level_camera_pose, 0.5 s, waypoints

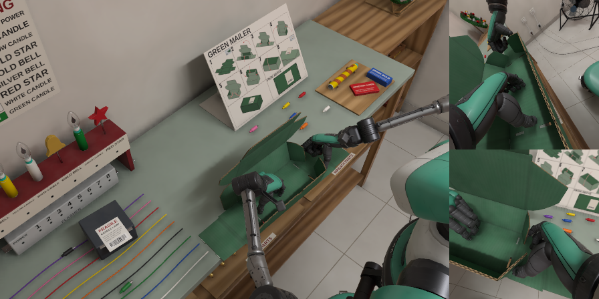R 274 1110 878, -35 88 -31, -66 0 75, 52, tips 12 0 124, 15 91 126, 6 44 75, -10 40 66, -22 39 59. L 135 1125 739, 0 100 2, -67 1 -74, 76, tips 15 -1 124, 21 -92 125, 4 -93 125, -12 -93 122, -28 -94 108. Base. Camera 1142, 0 76 64, 100 0 0
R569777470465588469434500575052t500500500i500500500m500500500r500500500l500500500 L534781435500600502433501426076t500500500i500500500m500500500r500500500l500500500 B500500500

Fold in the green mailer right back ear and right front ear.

R567777470464588469433499574032t503515500i501487500m500500497r500500497l501500497 L534785434500600499433499426072t502493501i500499500m500494501
